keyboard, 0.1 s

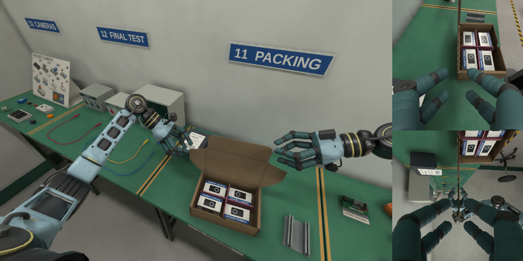R 244 360 310, -85 45 27, -30 -1 -95, 17, tips 19 -17 131, 19 17 131, -19 17 130, -19 -16 131. L -43 448 401, 70 67 -24, -30 -1 -95, 24, tips 19 20 131, 19 -20 131, -19 -20 131, -19 20 131. Base. Camera 635, 0 67 74, 100 0 0

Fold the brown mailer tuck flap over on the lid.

R> a10 f5 w3 x13 thumb 0 6 -2 index 0 -10 -4 middle 0 -10 -4 ring 0 10 -4 L> x1
